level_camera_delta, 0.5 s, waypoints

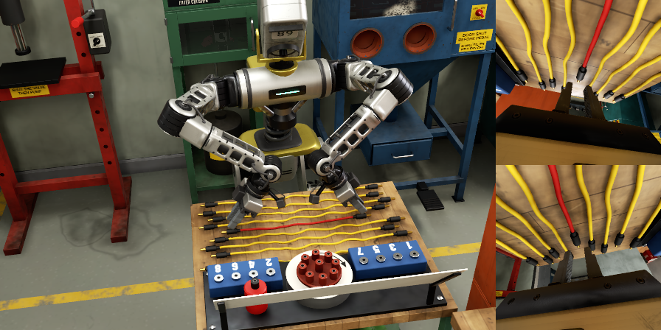R -111 1119 1290, -57 82 -7, 11 0 -99, 24. L 265 1118 1331, 57 82 6, -11 1 99, 24. Base. Camera 1168, -3 58 81, 100 6 0

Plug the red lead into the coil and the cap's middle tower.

R499534501500499500500 L500536500501500501500 B500500500
